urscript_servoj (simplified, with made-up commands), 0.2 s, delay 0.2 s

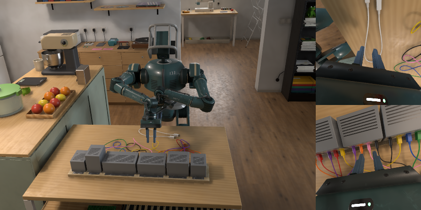R joints 101 11 -104 67 84 -69 60, 633 -37 134, 42 1 -91, -2 -100 -2, 25. L joints 75 13 -74 111 83 -101 153, 334 -26 97, -6 -9 -99, 85 -53 0, 25. Torso joints 303. Base. Camera 1988 154 1020, -89 -10 -44, -9 100 -4
right: servoj([1.7617, 0.1910, -1.8136, 1.1659, 1.4623, -1.2057, 1.0489])
right: rq_move(196)
left: servoj([1.3080, 0.2316, -1.2983, 1.9343, 1.4482, -1.7626, 2.6643])
left: rq_move(198)
set_torso([0.303])
set_base([0.000, 0.000, 0.0000])

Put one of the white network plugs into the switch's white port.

left: servoj([1.3408, 0.5570, -1.3341, 2.0705, 1.4585, -1.7376, 2.7590])
